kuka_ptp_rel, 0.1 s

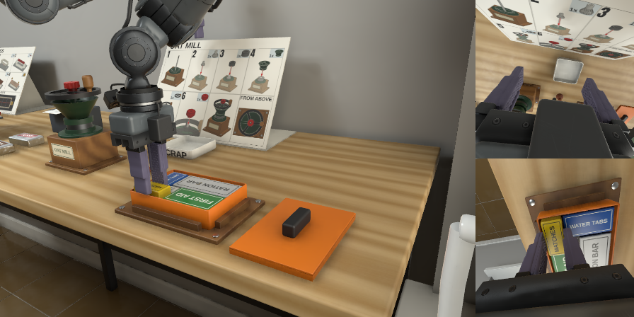R joints 47 61 -109 127 -49 -48 -128, 171 -251 56, 0 0 -100, 100 0 0, 28. L joints 39 -17 -21 74 3 -115 24, 568 -13 285, 0 0 -100, 0 -100 0, 94. Torso joints 719. Base. Camera -223 -679 285, 79 51 -33, 53 -85 -5

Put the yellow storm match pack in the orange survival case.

R: GRIP(43.1)
